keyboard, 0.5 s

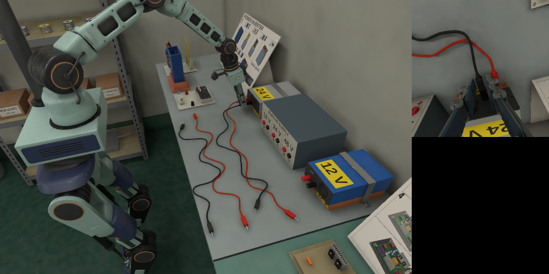R 121 670 1080, 25 96 6, -25 0 97, 22. Base. Camera 731, -4 63 78, 100 7 0

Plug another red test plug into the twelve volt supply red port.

> a12 r23 s2 q1
